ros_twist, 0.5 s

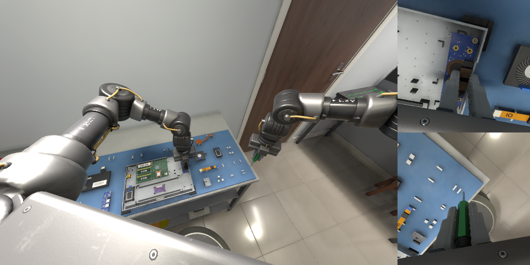R 505 -160 168, 0 0 -100, -15 -99 0, 16. L 466 177 37, 0 0 -100, 48 -87 0, 14. Base. Head 14 48. Camera 127 19 695, 65 16 -74, 24 -97 0

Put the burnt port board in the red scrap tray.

right_twist: {linear: {x: 0.000, y: 0.000, z: 0.000}, angular: {x: 0.00, y: 0.00, z: 0.00}}
right_gripper: {position: 0.000}
left_twist: {linear: {x: 0.001, y: 0.001, z: 0.006}, angular: {x: 0.00, y: 0.00, z: 0.00}}
left_gripper: {position: 0.011}
cmd_vel: {linear: {x: 0.000, y: 0.000}, angular: {z: 0.000}}
head: {pan: 0.00, tilt: 0.00}
